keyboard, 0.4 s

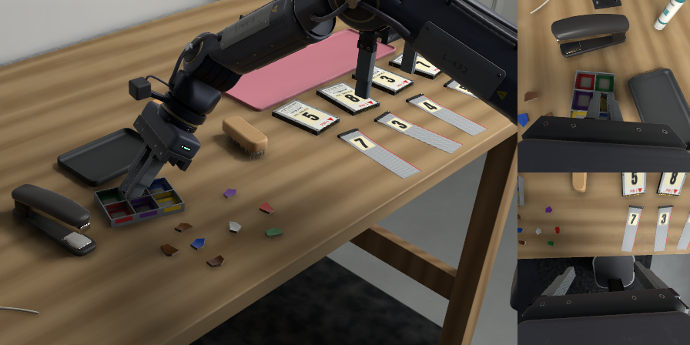R 223 523 1093, 0 100 0, 65 0 76, 110. L -138 700 1027, -50 83 -27, -47 0 88, 12. Camera 720, 4 54 84, 100 -7 0

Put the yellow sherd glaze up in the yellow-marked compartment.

L> a1 r11 s1 x2
